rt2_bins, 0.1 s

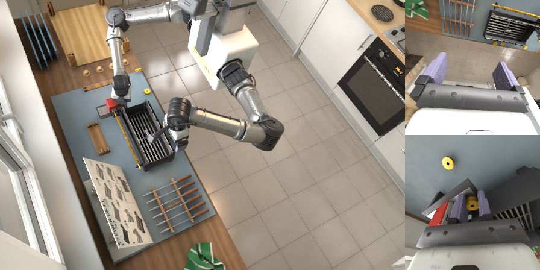R 472 -99 939, 0 0 -100, -90 44 0, 23. L 438 394 1391, 0 0 -100, 0 -100 0, 94. Base. Camera 757 857 2454, -34 -35 -87, -87 46 16

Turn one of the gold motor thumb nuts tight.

0 128 128 128 128 128 86 208 128 128 128 128 128 128 0 128 128 128
